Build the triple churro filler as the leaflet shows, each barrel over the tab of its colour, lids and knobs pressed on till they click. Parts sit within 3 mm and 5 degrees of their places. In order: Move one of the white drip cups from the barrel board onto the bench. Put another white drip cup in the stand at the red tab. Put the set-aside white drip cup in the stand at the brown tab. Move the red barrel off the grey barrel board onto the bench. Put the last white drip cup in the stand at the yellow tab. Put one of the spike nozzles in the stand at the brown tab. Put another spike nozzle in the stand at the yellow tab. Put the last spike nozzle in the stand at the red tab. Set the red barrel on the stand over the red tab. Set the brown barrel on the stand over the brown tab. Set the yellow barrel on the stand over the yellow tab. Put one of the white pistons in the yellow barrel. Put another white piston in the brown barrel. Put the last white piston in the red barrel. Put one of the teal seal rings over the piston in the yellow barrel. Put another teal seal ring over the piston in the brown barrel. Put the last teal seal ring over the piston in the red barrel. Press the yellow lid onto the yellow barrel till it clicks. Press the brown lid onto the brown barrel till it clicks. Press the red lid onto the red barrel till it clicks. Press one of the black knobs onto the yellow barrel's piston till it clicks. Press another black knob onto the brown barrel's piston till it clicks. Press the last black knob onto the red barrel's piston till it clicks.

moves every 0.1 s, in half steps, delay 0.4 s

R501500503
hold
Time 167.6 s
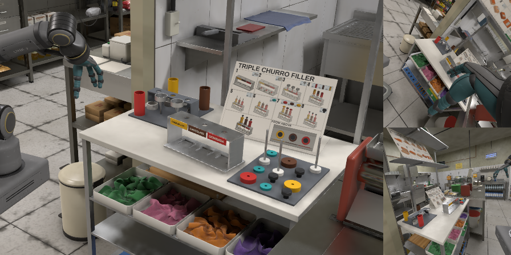C524 R432622577500600500539500592081t513490603i518589604m503589605e357608571

Re500490513
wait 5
B501502499
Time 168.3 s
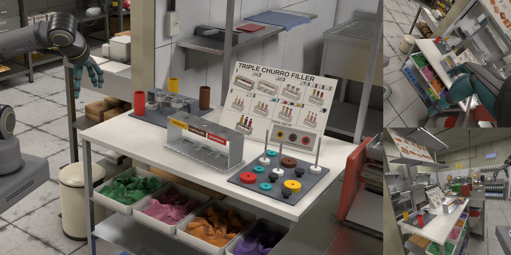C524 R432622578500600500539500592081t513490603i518589604m503589605e356607572

B505507498
B511514495
B516522493
B521530490
B526536488
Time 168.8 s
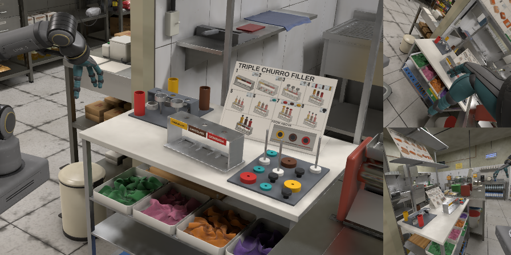C524 R432622577500600500539500592081t513490603i518589604m503589605e356607572

B531542486
B535547484
B538552483
B541555481
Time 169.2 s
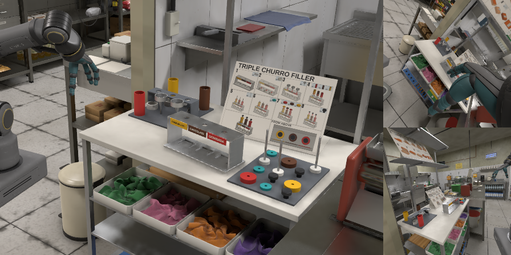C524 R427622584500600500541500591081t513490603i518589604m503589605e351607581

B543558480
B545559480
B545560480
B545560479
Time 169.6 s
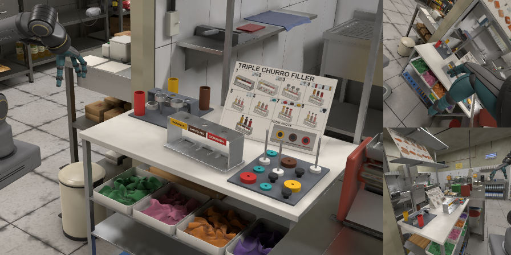C524 R414622601500600500544500590081t513490603i518589604m503589605e338607601

B544560479
B543558481
B540554482
B537550483
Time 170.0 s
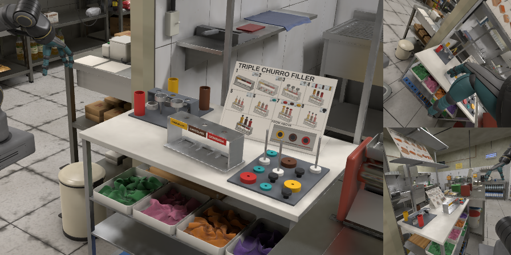C524 R400622623500600500549500587081t513490603i518589604m503589605e324607627

B533545484
B530540486
B525534489
B520528491
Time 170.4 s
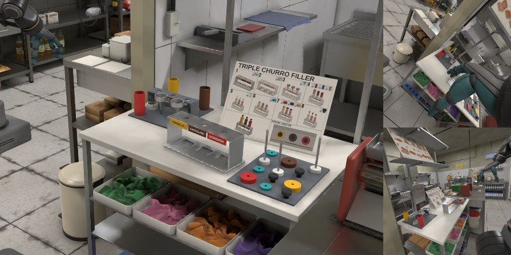C524 R386622646500600500554500584081t513490603i518589604m503589605e311607653

B514520493
B509512496
B505505499
B508501500
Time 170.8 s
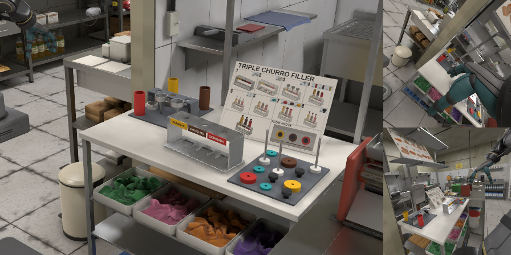C524 R378622662500600500558500582081t513490603i518589604m503589605e303607673

B518500500
B532500500
B544500500
B554499500
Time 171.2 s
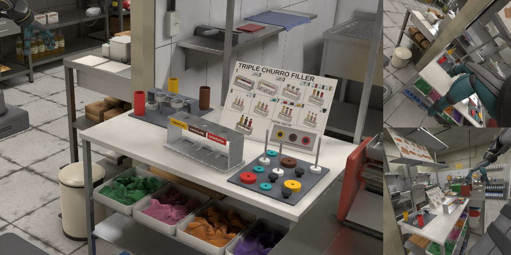C524 R375622668500600500559500581081t513490603i518589604m503589605e300607680

B561500500
B567500500
B569500499
B569500499
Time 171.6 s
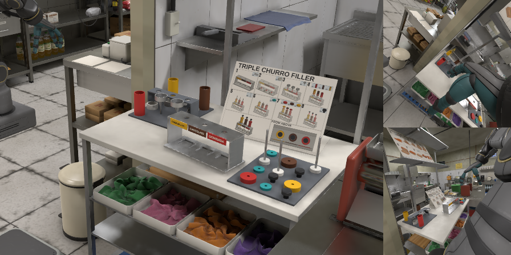C524 R382622677500600500559500581081t513490603i518589604m503589605e307607689

B565500500
B559500500
B550500500
B540500500
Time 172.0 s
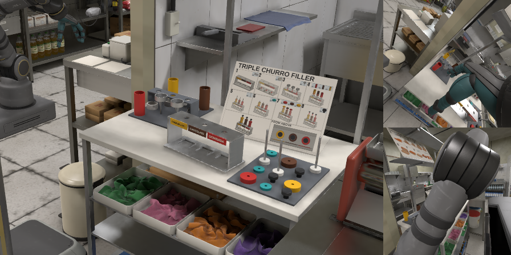C524 R395622695500600500559500581081t513490603i518589604m503589605e322607710

B527500500
B514500500
hold
hold
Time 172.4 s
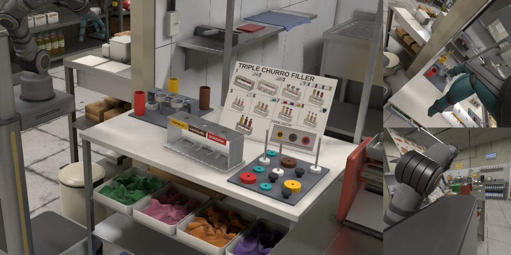C524 R412622718500600500559500581081t513490603i518589604m503589605e336607730

hold
hold
R512508515500506500500t500501500i500499500m500499500
R523518525498512499500t500506501i500494501m500493500
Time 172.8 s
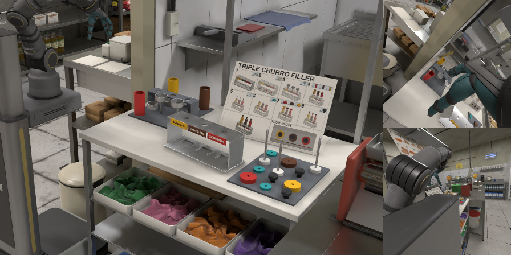C524 R416622724500600500559500581081t513490603i518589604m503589605e341607736

R542536549498522499500t500511501i500489501m500488500
R560552570497532497500t500508501i500493501m500488500
R575564586497540497500t500506500i500495500m500495500
R585572596497546497500t500501500i500499500m500501500
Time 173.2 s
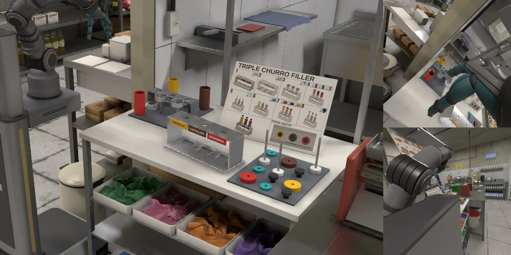C524 R416622724500600500559500581081t513490603i518589604m503589605e341607736

R587576601497548497500t500512501i500492501m500497500
R589578602495550496500t500502500i500499500m500498500
R589580602495550496500t500508500i500496500m500497500
R589580602495550496500t501518498i500489499m500493499
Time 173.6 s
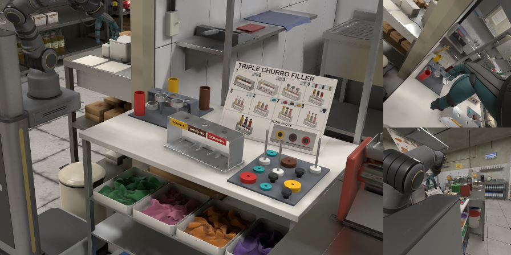C524 R422627730501600499567500574066t513499605i518579606m503577605e338604741

R590580604495550496500t500501500i500501500m500499500
R590580604495550496500t500492499m500502500
R591578603495548496500t499487500
R591578603495548496500i500502499
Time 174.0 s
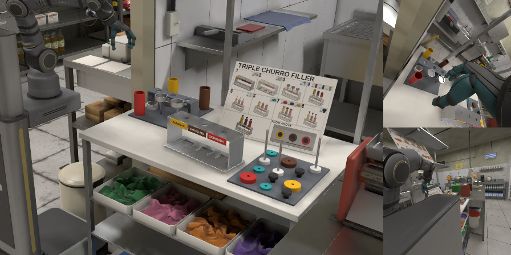C524 R436639747501600496585501552057t513506605i518575606m503576605e339600750

R591580603495548496500t500497500
R592580605495550496500
R592580605494548498500
R592578605494548498500
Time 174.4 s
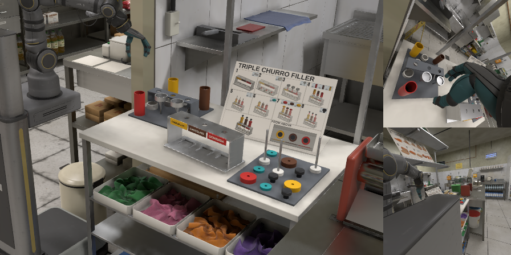C524 R449651762501600493596501528056t513506604i518575606m503575605e347596762

R590578604494548498500
R590576604494548498500
R584574598494546498500
R573570586496542499500
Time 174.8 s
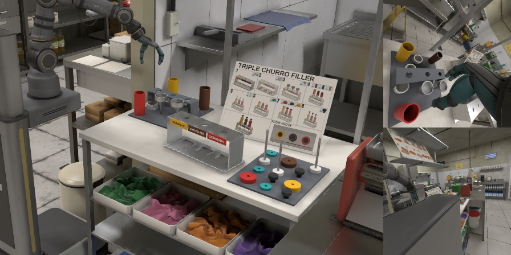C524 R462663777499600490600501503060t513503605i518575605m503576605e360597777

R554562564496532499500
R533550539498520499500
R515534518
R506518506501504498500
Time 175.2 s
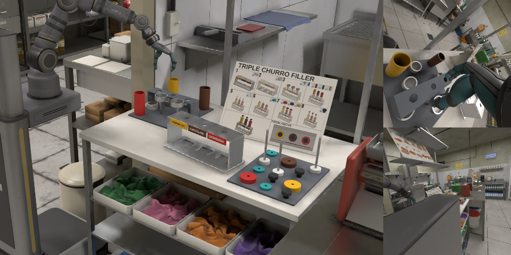C524 R475674792496599488598501478060t513503605i518575605m503576605e375607796

hold
hold
hold
hold
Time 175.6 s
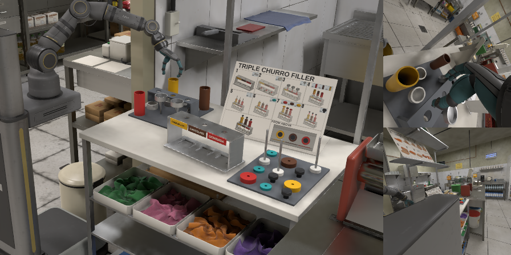C524 R482683800494599487594501465060t513503605i518575605m503576605e383617805

hold
R500516500498502499500
R500536500498504499500
R502564501498506499500
R502586501496508499500
R500598500
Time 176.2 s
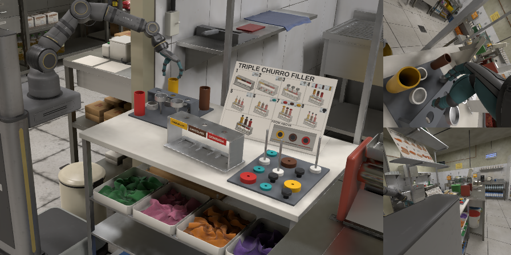C524 R482684800495599487593500464060t513503605i518575605m503576605e383618805

R496600499
R495592496498500499500
R494580494498496499500
R494568494495492502500
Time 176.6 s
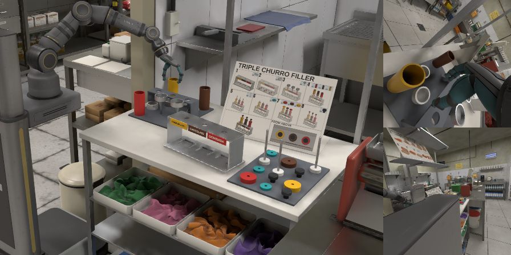C524 R482691800495599486592499462060t513503605i518575605m503576605e385621808

R493556495492490506500t500503500i500496500m500497500
R493546495491490507500t500508500i500490500m500492500
R495536496491492507500t500512500i500487500m500488500
R496522499494494504500t500512500i500493500m500488500
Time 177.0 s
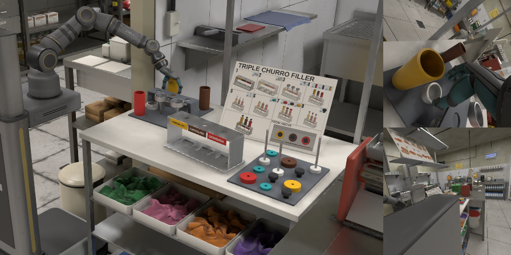C524 R482705800495599485592499461060t513503605i518575605m503576605e387627811

R498512499t500501500i500501500m500495500
Rt500503500i500497500m500500499
Rt501511499i500492499m500498499
Rt501519497i499487498m500495499
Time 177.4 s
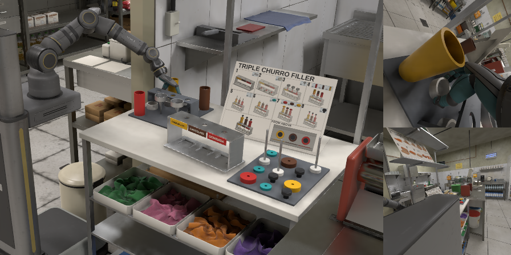C524 R481713799493598480594500466045t513510605i518567605m503568605e389631812

Rt501519497
Rt501520496i500486498m500493499
hold
hold
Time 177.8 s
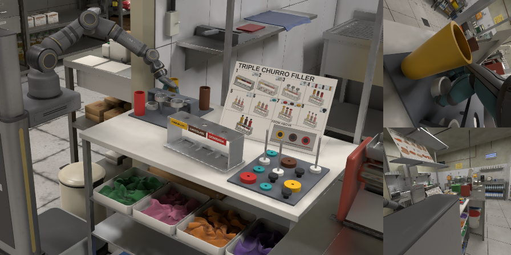C524 R480715799493597479594500467041t513512605i518565605m503566605e389631813

R504488501503498497500
R509476503508498494500
R517454506514496490500
R521436507516496491500
R524416511513496492500
R524398511508496494500
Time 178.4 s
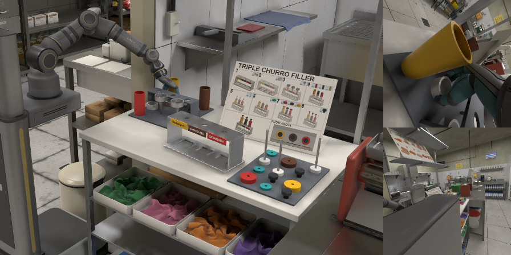C524 R480715799493598479594500467041t512512604i518565605m503566605e389631813

R518380509503496497500
R512370502
R504374495
R498390482497500501500
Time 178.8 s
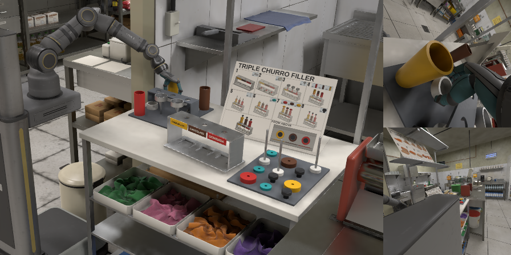C524 R483707800497599486595498469041t512512604i518565605m503566605e388626809

R483426452
R471462420497502503500
R459494388497502503500t503519496i499486497
R453512371497502503500
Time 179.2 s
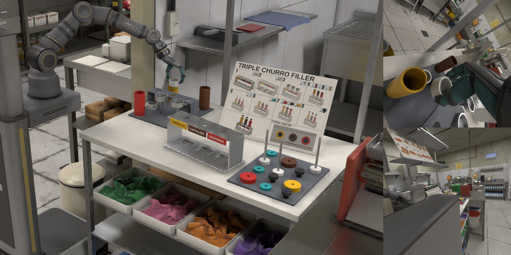C524 R486688801499599487596497471041t512512604i518565605m503566605e385619805

R449520363497502503500
R448524360495502502500
R449526358494502504500
R449528358
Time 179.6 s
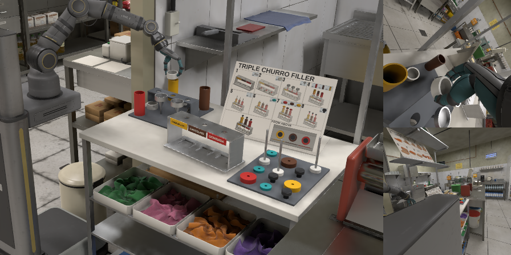C524 R482680791498599486595497470041t512512604i518565605m503566605e382613800

R449528358497502503500
R449530358497502503500
R450536361495502502500t500520497
R450548365494502504500
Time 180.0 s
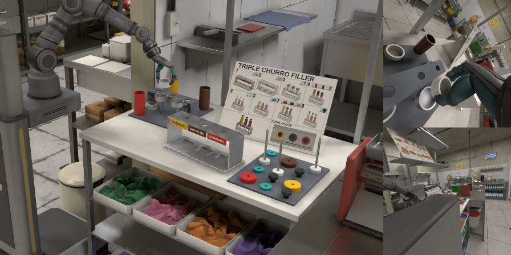C524 R475683770497599484595498469041t514512604i518565605m503565605e379607793

R453566375
R458584385495502502500
R467602408495502502500
R474612431
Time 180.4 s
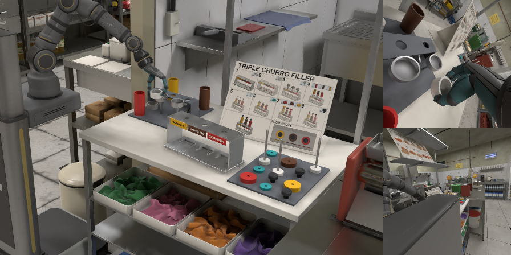C524 R467688749495598482595499469041t514512604i518565605m503565605e378604784

R483604458
R489588477
R494564492
R499544497
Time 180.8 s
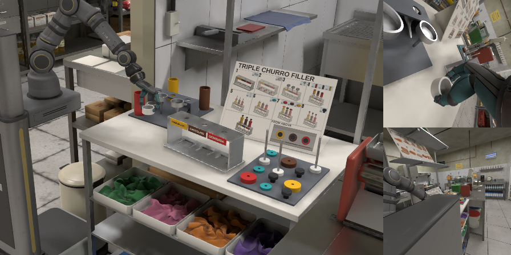C524 R461699731494598480595500468041t513511605i518565605m503565605e383606775

R500526500
hold
hold
hold
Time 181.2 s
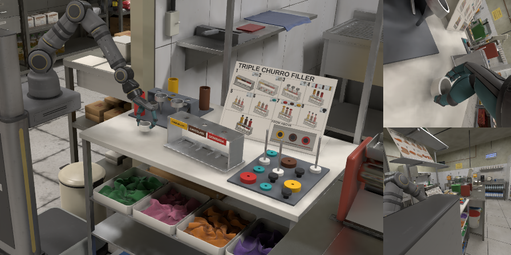C524 R459713725493597479594500467041t513511605i518564605m503565605e390611770

hold
hold
hold
R501498503
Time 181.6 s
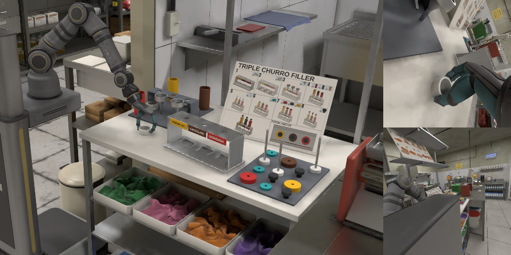C524 R459717725493597479594500467041t513511605i518564605m503565605e392613770

hold
hold
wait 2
Rt501510499i499493499m500497499
Rt501500500i500499500m500499500
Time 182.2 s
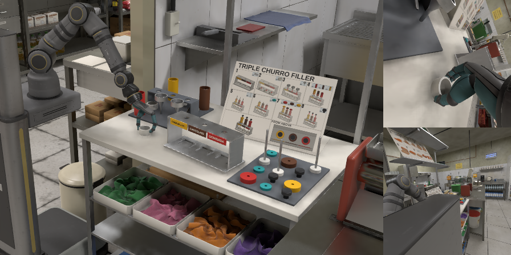C524 R459717725493597479595500467041t513511605i518564605m503565605e392613770

Rt500499500i500501500m500501500
Rt500499500i500502500m500502500
Rt500499500i500502500m500503500
Rt500498500i500503500m500503500
Rt500493500i500508500m500508500
Rt500494500i500508500
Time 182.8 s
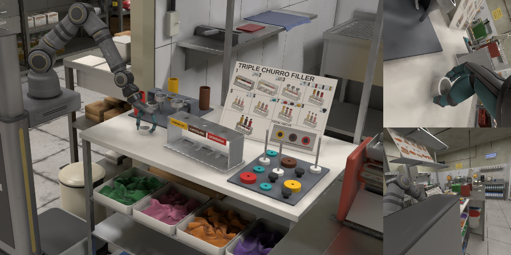C524 R459717725493597479595500467045t513509605i518566605m503566605e392613770

Rt500496500
hold
R499492502
R499476502
R501446504502500501500
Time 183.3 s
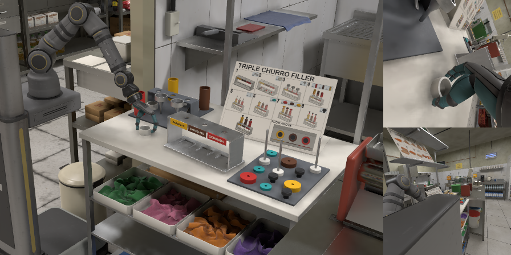C524 R459717725493597479595500467057t513504605i518573605m503574605e392613770

R504410508504498499500
R511386523510494497500
R522376544517492495500
R536386572522488493500
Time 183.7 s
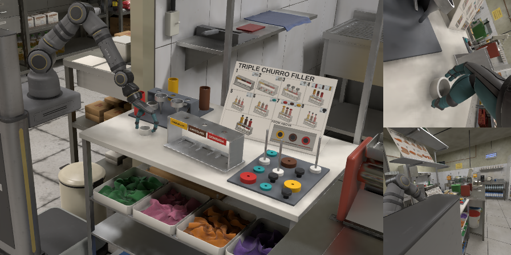C524 R459715725493597479594500467060t513502605i518575605m503575605e391612770

R548406596524488494500
R559432615524486494500
R565458627524486494500
R568478635524486494500
